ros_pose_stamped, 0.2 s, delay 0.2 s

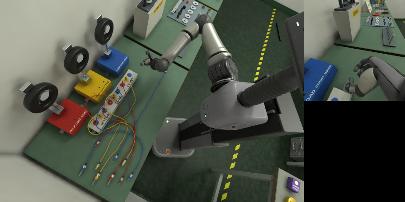R 415 -347 131, 74 -13 -66, -46 -81 -36, 10, tips 14 24 91, 15 55 91, 5 36 62, -9 33 55. Base. Camera 474 205 891, -15 -36 -92, -99 -2 17
pose: {position: {x: 0.4148, y: -0.3474, z: 0.1307}, orientation: {x: -0.861, y: 0.300, z: -0.405, w: 0.068}}
gripper: {position: 0.0097}
thumb: {thumb_x: 0.0139, thumb_y: 0.0236, thumb_z: 0.0905}
index: {index_x: 0.0147, index_y: 0.0555, index_z: 0.0915}
middle: {middle_x: 0.0052, middle_y: 0.0364, middle_z: 0.0620}
ring: {ring_x: -0.0088, ring_y: 0.0334, ring_z: 0.0553}
base: {forward: 0.0000, left: 0.0000, turn_left: 0.000}

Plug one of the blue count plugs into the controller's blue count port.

pose: {position: {x: 0.3842, y: -0.3549, z: 0.1270}, orientation: {x: -0.789, y: 0.476, z: -0.387, w: 0.050}}
gripper: {position: 0.0100}
thumb: {thumb_x: 0.0139, thumb_y: 0.0229, thumb_z: 0.0904}
index: {index_x: 0.0147, index_y: 0.0553, index_z: 0.0914}
middle: {middle_x: 0.0052, middle_y: 0.0368, middle_z: 0.0616}
ring: {ring_x: -0.0088, ring_y: 0.0334, ring_z: 0.0554}
